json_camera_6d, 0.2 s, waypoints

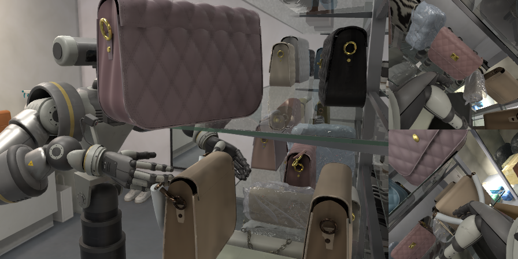R -71 70 744, 89 3 46, 43 28 -86, 81, tips 13 -11 103, 18 85 106, 3 90 105, -11 90 102, -24 88 86. L 89 88 898, -2 46 -89, -94 -32 -14, 81, tips 13 11 103, 18 -89 104, 3 -90 105, -10 -90 102, -24 -88 86. Camera 339, 0 -98 -19
{"right": {"position": [-0.071, 0.070, 0.744], "rotation": [0.154, -0.959, -0.237, 0.432, 0.281, -0.857], "gripper": 0.081, "thumb": [0.013, -0.011, 0.103], "index": [0.018, 0.085, 0.106], "middle": [0.003, 0.090, 0.105], "ring": [-0.011, 0.090, 0.102], "little": [-0.024, 0.088, 0.086]}, "left": {"position": [0.089, 0.088, 0.898], "rotation": [0.353, -0.827, -0.437, -0.935, -0.324, -0.142], "gripper": 0.081, "thumb": [0.013, 0.011, 0.103], "index": [0.018, -0.089, 0.104], "middle": [0.003, -0.090, 0.105], "ring": [-0.010, -0.090, 0.102], "little": [-0.024, -0.088, 0.086]}}

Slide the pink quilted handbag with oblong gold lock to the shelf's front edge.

{"right": {"position": [-0.042, 0.056, 0.784], "rotation": [0.158, -0.959, -0.234, 0.439, 0.281, -0.854], "gripper": 0.081, "thumb": [0.013, -0.010, 0.103], "index": [0.018, 0.088, 0.104], "middle": [0.003, 0.090, 0.105], "ring": [-0.010, 0.090, 0.102], "little": [-0.024, 0.088, 0.086]}, "left": {"position": [0.102, 0.075, 0.926], "rotation": [0.322, -0.846, -0.425, -0.941, -0.335, -0.048], "gripper": 0.081, "thumb": [0.013, 0.010, 0.103], "index": [0.018, -0.089, 0.104], "middle": [0.004, -0.090, 0.105], "ring": [-0.011, -0.090, 0.102], "little": [-0.024, -0.088, 0.086]}}
